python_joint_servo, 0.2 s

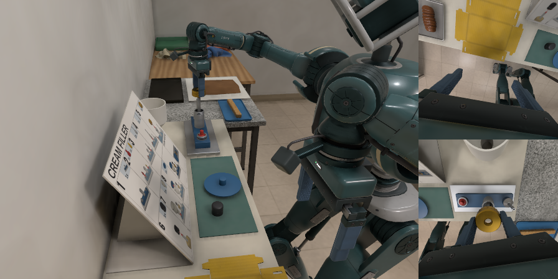R joints 104 66 -87 97 -82 105 -160, 445 -363 190, 0 0 -100, 23 -97 0, 51. L joints 122 80 -91 120 -68 113 -135, 321 349 237, 0 -1 -100, 0 -100 1, 110. Torso joints 356. Base. Camera 531 646 567, -11 -86 -50, -99 12 0
right.servo_j([1.818, 1.145, -1.519, 1.698, -1.431, 1.831, -2.797])
right.gripper.move(0.051)
left.servo_j([2.136, 1.393, -1.593, 2.101, -1.193, 1.966, -2.355])
left.gripper.move(0.110)
torso.move(0.356)
base.move(0.000, 0.000, 0.000)

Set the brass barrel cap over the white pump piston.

right.servo_j([1.792, 1.155, -1.526, 1.717, -1.445, 1.801, -2.793])
right.gripper.move(0.042)
